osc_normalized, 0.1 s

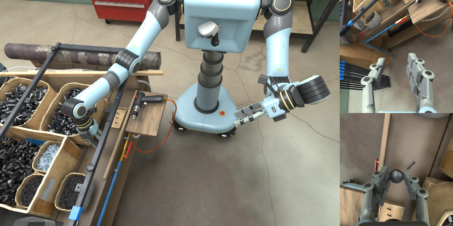R 682 -438 74, 17 15 -97, 23 -97 -11, 28. L 588 115 295, 21 -76 -62, -82 21 -53, 44. Camera 990 3 938, -51 -16 -84, -21 98 -6

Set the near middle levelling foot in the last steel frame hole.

[-0.014, -0.006, 0.095, 0.000, 0.000, 0.000, 0.65, 0.000, 0.000, 0.000, 0.000, 0.000, 0.000, 0.15]
